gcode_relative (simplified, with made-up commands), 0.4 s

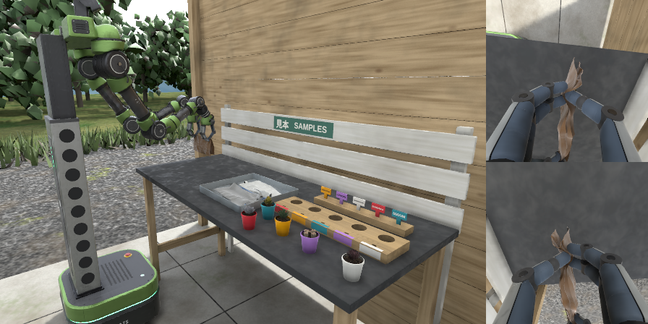R 657 -59 974, 0 1 -100, -100 -1 0, 0, tips 0 -4 140, 12 8 144, -12 8 144. L 653 116 974, -1 0 -100, 100 2 -1, 0, tips 0 6 141, 12 -8 144, -12 -7 144. Base. Camera -306 -1740 1320, 57 78 -25, 81 -59 -1

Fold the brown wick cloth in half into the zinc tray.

T1 G91 G1 X-9.5 Y0.4 Z7.4
T2 G91 G1 X-8.6 Y0.1 Z7.1 A0.0 B0.0 C0.0 S0.4
